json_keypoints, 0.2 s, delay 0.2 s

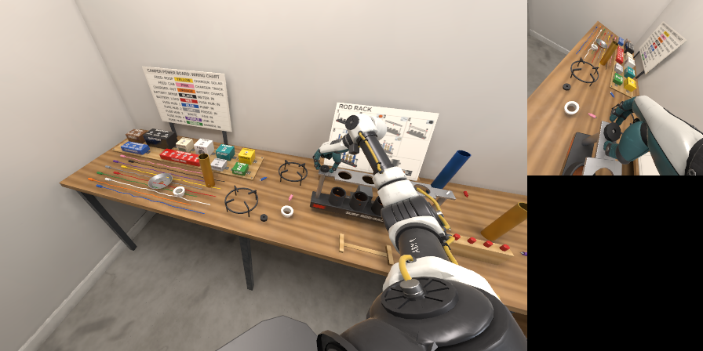R 491 -546 251, 0 0 -100, 87 49 0, 37, tips 14 21 124, 24 72 125, 6 73 126, -10 40 66, -22 39 60. Base. Head -28 42. Camera 66 -46 763, 66 -35 -67, -47 -88 0
{"arm": {"points": [491.6, -546.2, 370.9, 466.4, -559.9, 250.9, 515.8, -532.0, 250.8], "thumb": [14.3, 21.0, 123.9], "index": [24.1, 72.3, 125.4], "middle": [6.2, 73.3, 125.7], "ring": [-9.8, 39.9, 65.9], "little": [-21.7, 39.3, 59.8]}, "base": [0.0, 0.0, 0.000], "head": [-0.487, 0.733]}

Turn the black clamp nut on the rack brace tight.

{"arm": {"points": [492.3, -546.7, 371.1, 470.8, -556.8, 251.2, 512.5, -535.9, 251.0], "thumb": [15.3, 25.0, 124.9], "index": [24.1, 67.3, 125.4], "middle": [6.1, 66.4, 124.7], "little": [-21.6, 39.3, 59.9]}}
